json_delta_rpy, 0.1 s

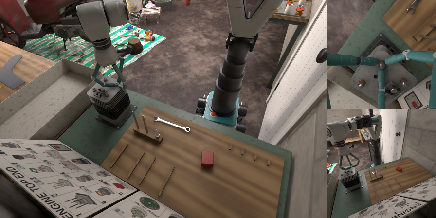R 470 -456 143, 0 0 -100, 100 3 0, 17, tips 0 -14 166, 13 7 167, -13 8 167. Base. Camera 905 -74 662, -57 -25 -78, -32 94 -7

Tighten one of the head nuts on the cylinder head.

{"arm": {"position": {"x": 0.8, "y": -0.2, "z": 8.5}, "grip": 0.10}}
